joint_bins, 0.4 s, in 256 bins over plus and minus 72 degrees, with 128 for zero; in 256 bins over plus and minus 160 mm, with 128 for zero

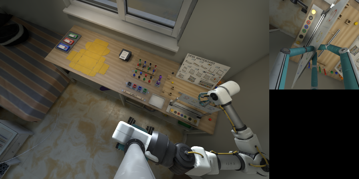R joints 60 71 -56 125 85 -98 52, 467 -350 345, 1 2 -100, 100 -3 1, 6, tips 0 -5 200, 10 7 200, -10 7 200. Torso joints 500. Base. Camera 27 13 1254, 33 16 -93, 42 -91 -1

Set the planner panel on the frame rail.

119 127 123 126 118 138 127 7 128 128 128 128 128 128 128 128 128 128 128 128 128
